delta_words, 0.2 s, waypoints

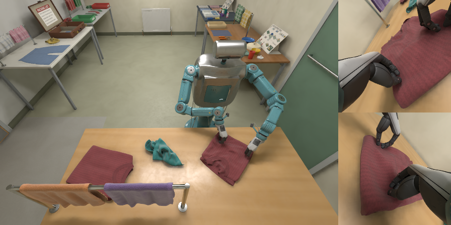R 375 963 649, 0 100 0, 21 0 -98, 6, tips 15 37 124, 21 57 125, 4 58 125. L 539 964 544, 0 100 0, 68 0 74, 6, tips 15 -36 125, 21 -57 125, 4 -57 125. Base. Camera 1793, 0 72 70, 100 1 0

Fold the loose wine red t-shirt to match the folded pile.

R right 1 down 2 away 7 ccw 2 open 1t500500500i500499500m500500500 L right 5 down 1 away 13 ccw 3 open 1t500500499i500500500m500500500 B500500500
